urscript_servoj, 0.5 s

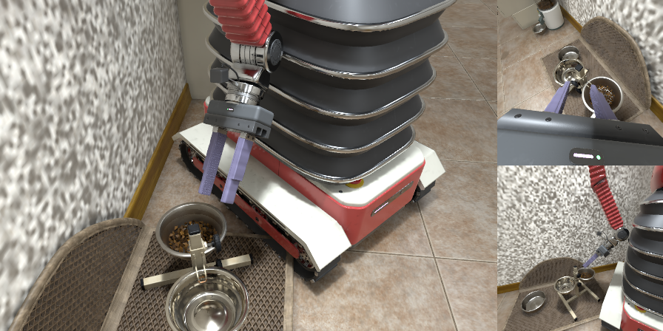R joints 78 103 104 -11 -70 16, 155 -395 318, 32 -61 -72, -95 -17 -27, 51. Camera 587 -665 819, -59 47 -65, 63 78 -1
servoj([1.3630, 1.7925, 1.8205, -0.1985, -1.2205, 0.2740])
rq_move(153)

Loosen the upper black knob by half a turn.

servoj([1.3250, 1.8180, 1.7339, -0.2401, -1.1180, 0.7104])
